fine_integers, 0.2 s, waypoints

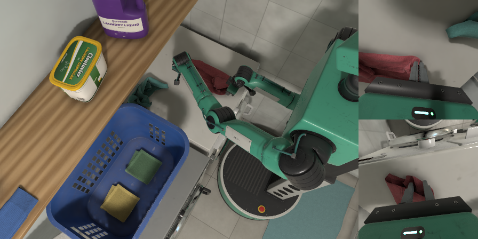R 425 -155 29, 21 -1 -98, 2 100 -1, 26. L 679 -113 40, 4 -18 -98, 100 -1 4, 3. Base. Camera 293 577 1403, 19 -31 -93, -87 -49 -2
42525,-15538,2896,280,29345,-150,2620,67853,-11330,4031,21236,20937,-1540,341,0,0,0

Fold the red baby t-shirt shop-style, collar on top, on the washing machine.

42534,-15522,2146,283,29345,-153,2620,67852,-11348,4024,21196,20857,-1464,2,1,-51,0
